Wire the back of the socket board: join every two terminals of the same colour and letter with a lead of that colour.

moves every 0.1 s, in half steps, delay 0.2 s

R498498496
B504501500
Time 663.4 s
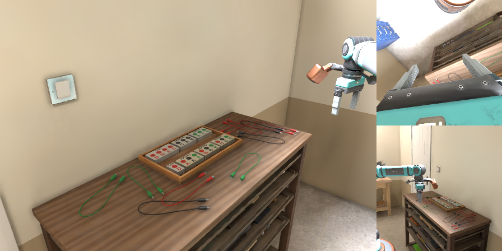C525 R648602503500600500416500446110

B516504500
B531508500
R496500502 B545512501
B554514501
B557515500
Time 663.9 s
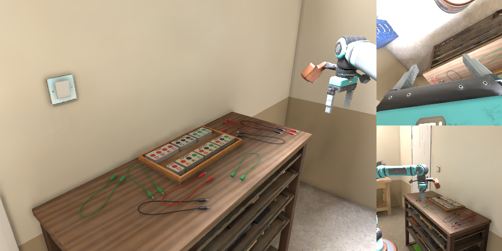C525 R637602513500600500416500446110

B555514500
B547512501
B535509501
B519505500
hold
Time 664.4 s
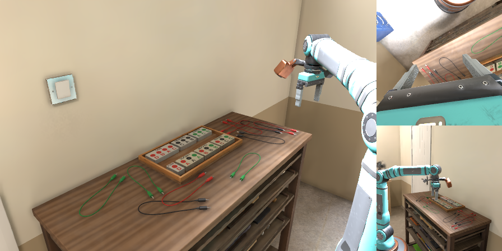C525 R619602529500600500416500446110

hold
hold
hold
hold
hold
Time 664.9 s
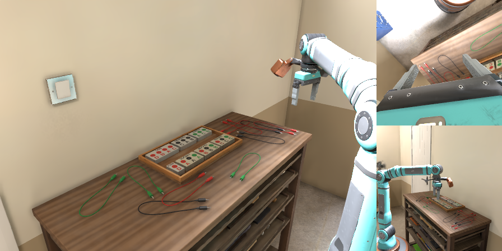C525 R619602530500600500416500446110

hold
R488508507498496501460
R471520519499492503460
R443542544500480511460
R418560562507470521460
R401574578517460534460
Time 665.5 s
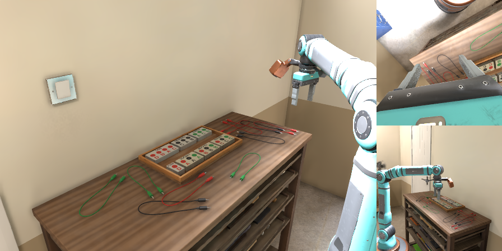C525 R616604532499600499417499444071

R393578584527454547500
R389576585538454553500
R390576587544458557500
R389576590550464555500
R389576592550470550500
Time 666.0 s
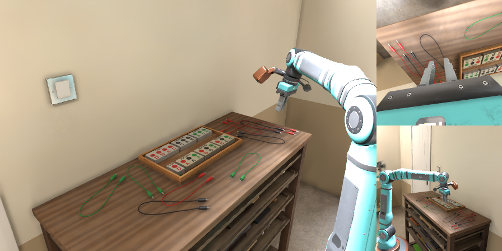C525 R592622551466593512443490419024

R393574590544478540500
R398574586535486531500
R417570569522490521500
R435568552513494514500
R463554529503496507500
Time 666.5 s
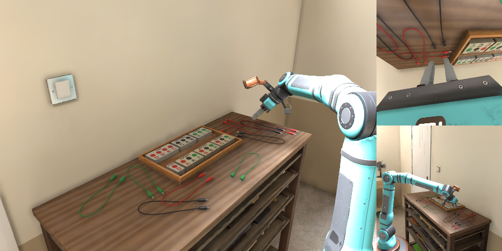C525 R570638569439574528459501409024

R480540515
R493522503
hold
hold
hold
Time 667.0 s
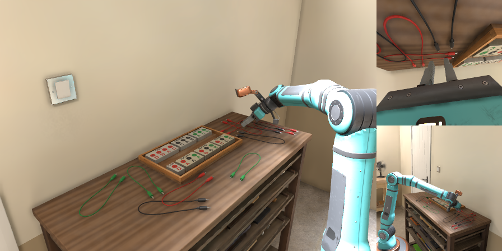C525 R566647574436572528460500408024

hold
hold
R498494496
hold
hold
R500496496
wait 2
R499510498501500508500
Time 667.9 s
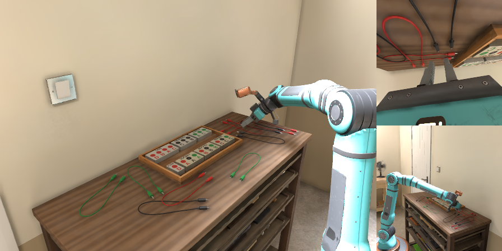C525 R565647573436572528460500408024

R499526498505500517500
R499544498509498525500
R501548497512498528500
R501540497510498524500
R501528497507500517500
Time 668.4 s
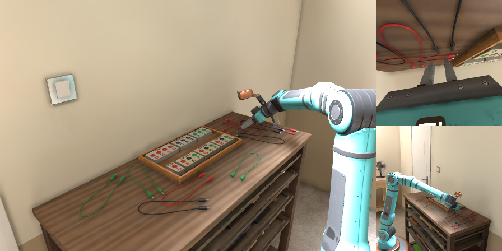C525 R565652573430565530461499408024

R501514497504500509500
hold
hold
hold
R498498496500500500476
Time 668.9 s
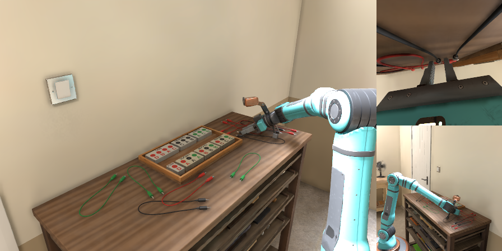C525 R566657573423556532461499408024

hold
hold
hold
R499494498502500499500
R497476497506498498500
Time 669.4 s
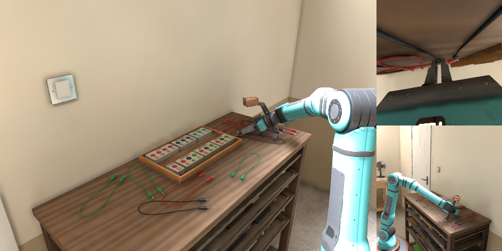C525 R566657573423556532461499408009

R489452494511496495500
R470414487525486487500
R447388479538476477500
R429378472550464465500
R420390467555456456500
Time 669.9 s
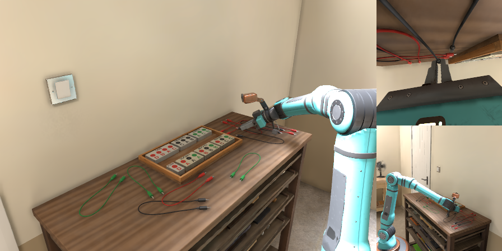C525 R560643571426558534471517406009

R417408464557452451500
R414426463555450450500
R413444461554448448500
R413458460552448449500
R414468459552446449500
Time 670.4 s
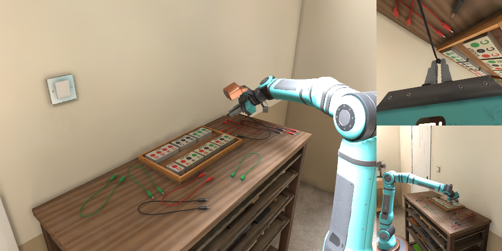C525 R542627564436569535517556419010

R415476456549446448500
R415484456549444448500
R413490455547444447500
R415496454547442447500
R414498452545442448500
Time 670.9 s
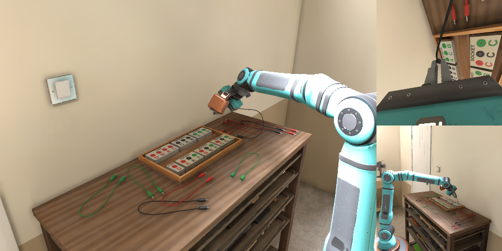C525 R526623556449577538562564455010

R413502451544440450500
R410504450544440450500
R406510445544440450500
R402516440542438451500
R396532436538438451500
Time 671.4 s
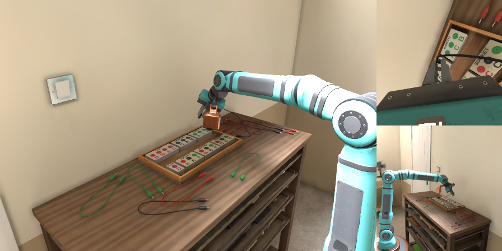C525 R507624546460580545591540509010

R397548434532440453500
R412568442523452462500
R437578455513466470500
R466570473505480481500
R485552487499490487500
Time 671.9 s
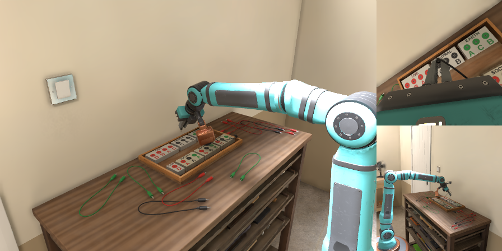C525 R486637533468581549586503551010

R496528495
hold
hold
hold
hold
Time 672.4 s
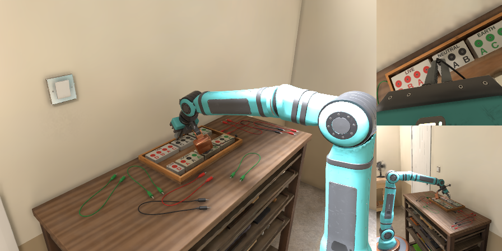C525 R485642533470583547584500554010

hold
R504498500
hold
hold
hold
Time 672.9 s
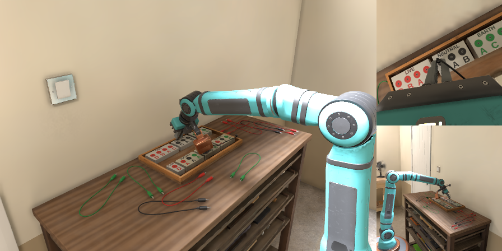C525 R485642533470583547584500554010

hold
hold
hold
hold
hold
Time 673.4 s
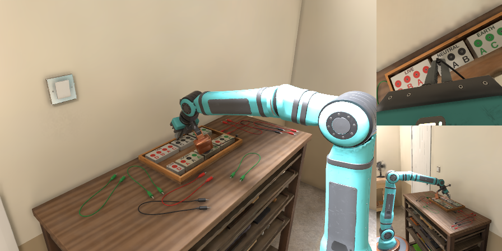C525 R485642533470583547584500554010

hold
hold
hold
hold
hold
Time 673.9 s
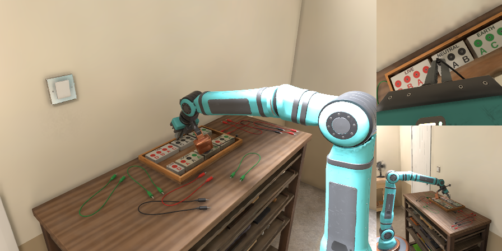C525 R485642533470583547584500554010

hold
hold
hold
hold
hold
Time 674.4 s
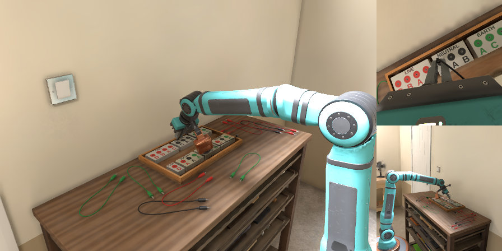C525 R485642533470583547584500554010

hold
hold
R503500501499500498500
R503504503
R503510503497500499500
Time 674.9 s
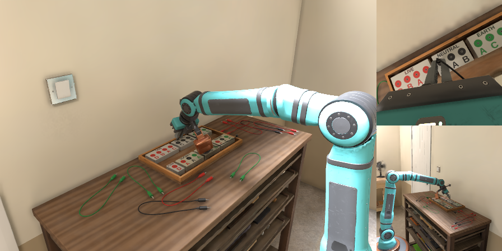C525 R485642533470583547584500554010

R503514501497500499500
R502516499
R502520499
R502526499
R502528499
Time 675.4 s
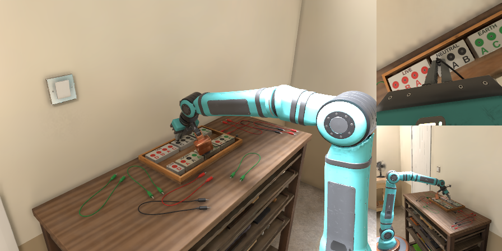C525 R486645533471584546584500554010

R502526499
hold
R501510502
R501504502
R501500502
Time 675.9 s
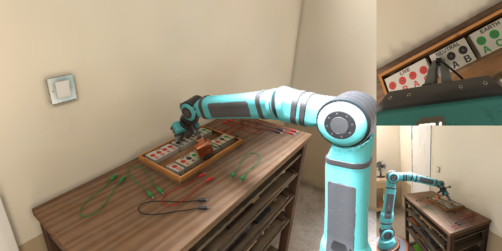C525 R486647533470583547584500554009

R501498502
hold
hold
R502496499
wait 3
R502496499500500500510
R502496499500500500508
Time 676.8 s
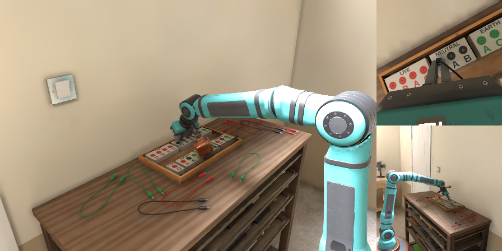C525 R486647533471584545584500554009

hold
hold
hold
R506482493
R513462484
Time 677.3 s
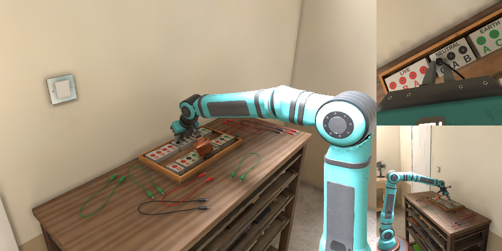C525 R486647533471584545584500554017

R522422466494500496500
R535386450484500489500
R542360440476500484500
R545350439470500482500
R539358444476500484500
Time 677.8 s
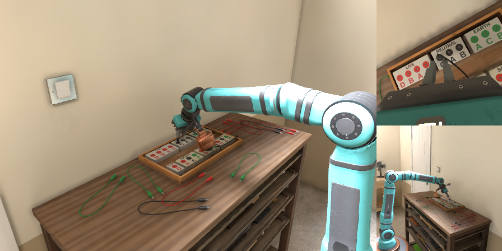C525 R489634527474587541584500554017

R529374452484500489500
R519406463491500495500
R511434476
R508462488
hold
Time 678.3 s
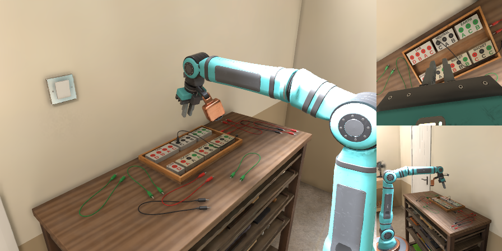C525 R496607517482594529585500553017

hold
hold
R516504513500504500507
R534514529499512498500
R567530558498528501500
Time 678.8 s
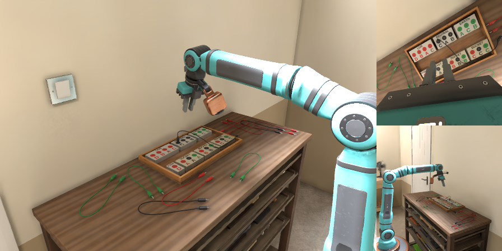C525 R496605516482594529585500553018

R594542581498544505500
R616554596500558509500
R625558601500566511500
R626562600500566509500
R626564598499560507500
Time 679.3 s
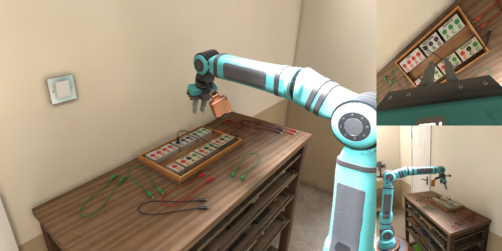C525 R513613531487594532596503529024

R627568595496548502500
R627572591492538497500
R625576587491530493500
R621580578488524492500
R603584560488518492500
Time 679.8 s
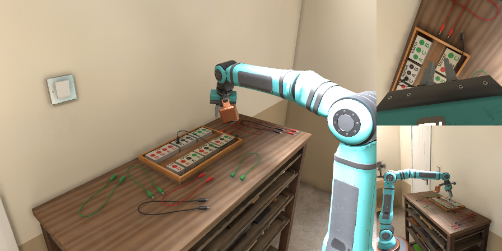C525 R541629553498595531599506490024

R578582540487514495500
R546568521489508496500
R523550507491504495500
R507526501
hold
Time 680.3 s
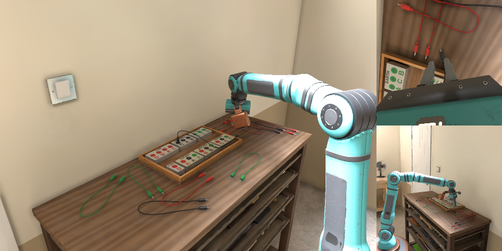C525 R557644562503597523598501480024

hold
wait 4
R498498496
hold
hold
hold
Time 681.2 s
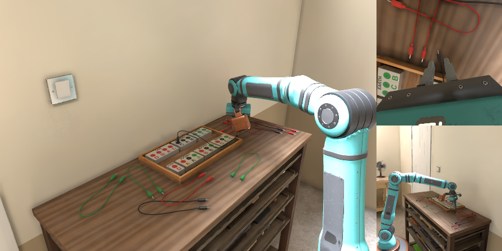C525 R557647563505598522598499480024

R499512498503502501500
R499526498
R499542498504502500500
R501546497
R501538497504502500500
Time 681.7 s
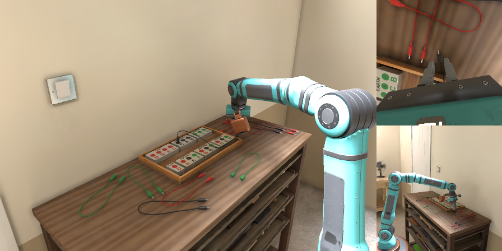C525 R557651562505597523598500479024

R501528497
hold
hold
hold
R499498498
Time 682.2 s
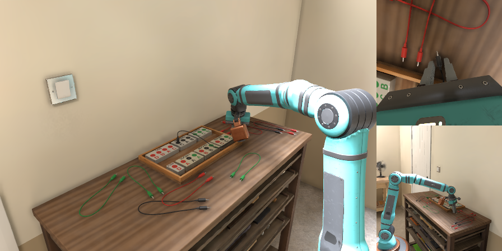C525 R557657562505597525598501478024

hold
hold
R501498497500500500476
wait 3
R499486498498502501500
R498470496494504501500
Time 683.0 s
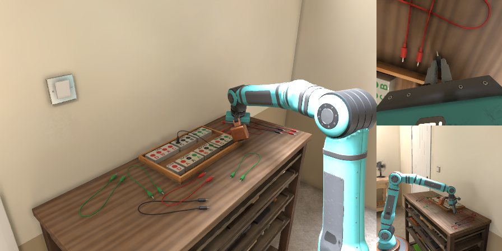C525 R557657562505597524598501478010

R493448488482510504500
R484434472463520510500
R472432460444530518500
R464442452434534524500
R459452450430536530500
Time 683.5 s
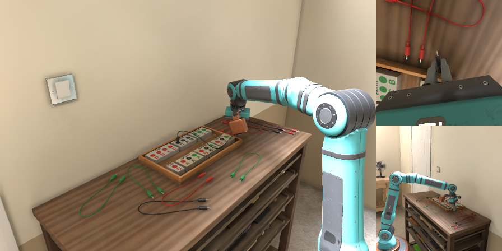C525 R554647559502600507595500468010

R459458450430536535500
R458460453430536539500
R457460456431534543500
R452460455433532547500
R447458453436528549500
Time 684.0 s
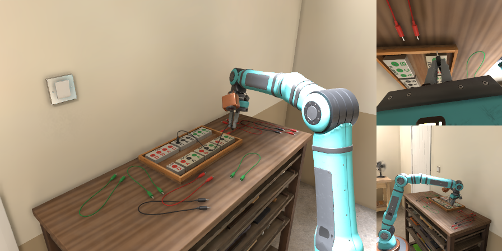C525 R546638549474588461583500444010

R450478461442522547500
R461514471452514540500
R473542483465506530500
R487548490479502518500
R495532493
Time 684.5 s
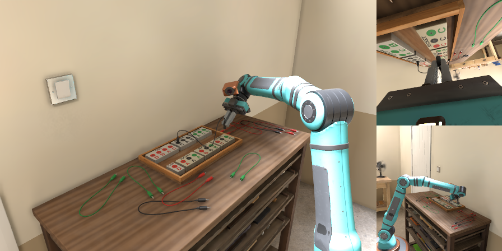C525 R537636543446558439574499433010

R498516496
hold
hold
hold
hold
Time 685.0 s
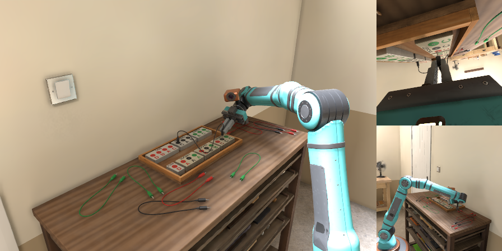C525 R536642542442551436574499433010

hold
R498502496
R499506494501502502500
R499510494
R500512496
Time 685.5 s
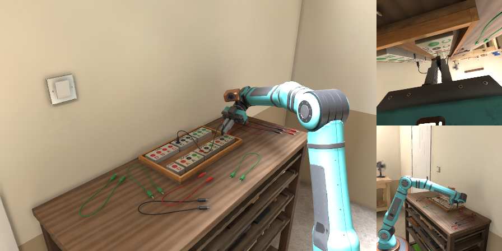C525 R536642542442551436574499433010

R499516498
R499522498
R498526496
R498526496
R498522496
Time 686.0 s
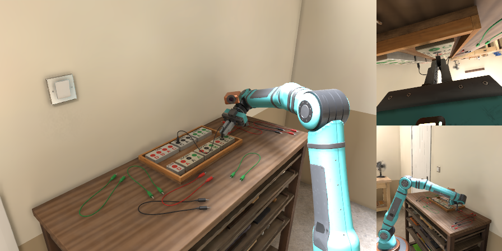C525 R536646542441550437573500432010

R498520496
R498508496
R498502496
R498498496
R498496496
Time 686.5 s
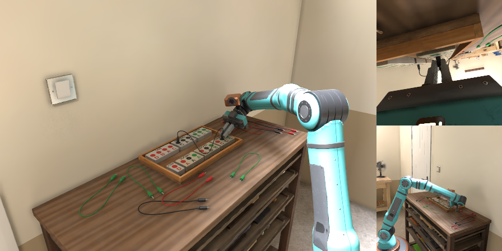C525 R536647542441549436573500432010

hold
hold
hold
hold
R500494496
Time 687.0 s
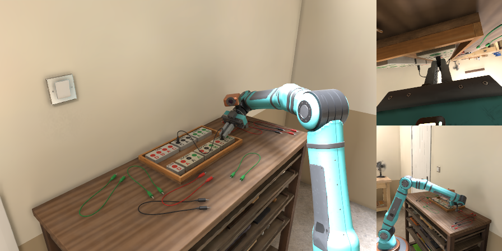C525 R536647542441551437573500432010

hold
hold
R499498498
hold
hold
hold
R498498496500500500514
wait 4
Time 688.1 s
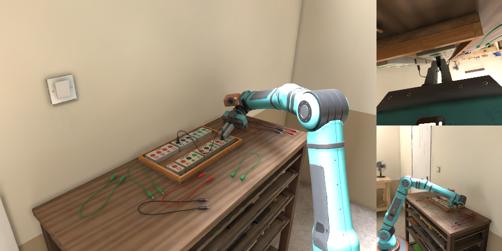C525 R536647542441551437573500432014

hold
R505490502503500501500
R514474511507502501500
R522450521512504502500
R524418529519506503500
R505398517521502504500
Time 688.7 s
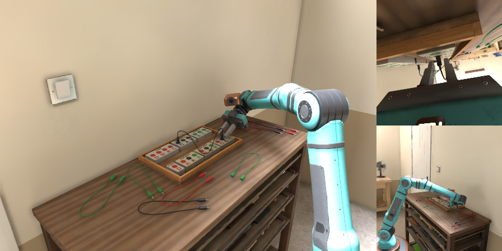C525 R538644543441552439573502431024

R460398483521494504500
R412414444520484500500
R382434419522478490500
R371450410526478480500
R371460410534480468500
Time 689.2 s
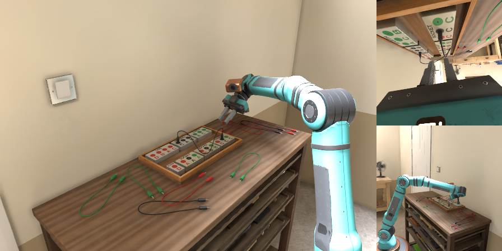C525 R528625539444561444577512437024

R369468411544484461500
R370478413553486455500
R371482414560486457500
R375488417564488457500
R375490419566488462500
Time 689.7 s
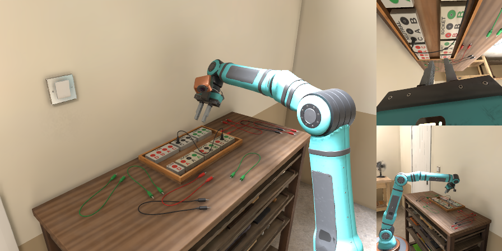C525 R501620521472588462587507451024

R378496420569486468500
R376500421571484473500
R373504420571482478500
R371510419566480482500
R366520419560476487500
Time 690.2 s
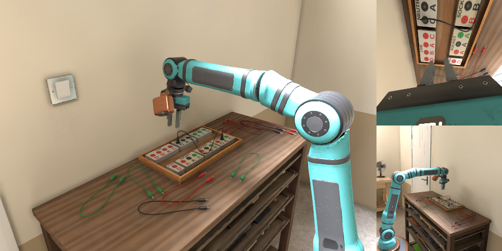C525 R474620504497599510593506463024

R366530419552474490500
R366544419541476493500
R368556422527478492500
R373574429514480492500
R382584434503482492500
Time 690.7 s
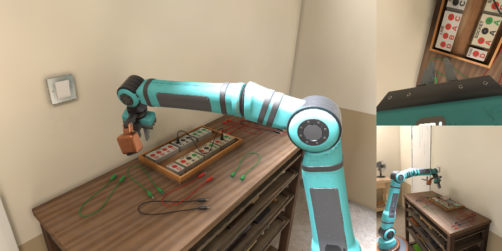C525 R448626488501590544598509481024

R402586445499486492500
R427580458496490491500
R456564473497494493500
R478544485498496494500
R492522492
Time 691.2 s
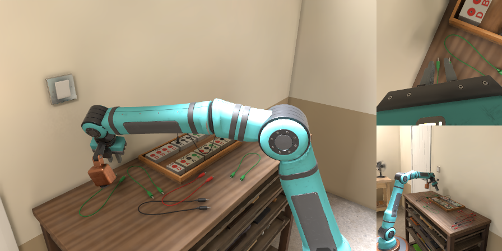C525 R425645476502589546600501492024

hold
hold
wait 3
R504496500
R505496502
R506496504
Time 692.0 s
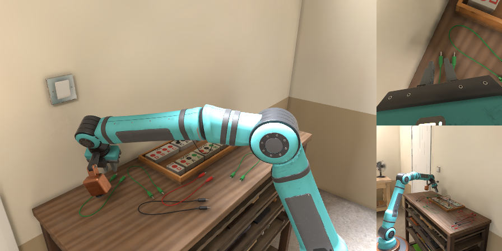C525 R424648475503589546600500493024

hold
hold
hold
R504512498500500500507
R504526498
R504542498
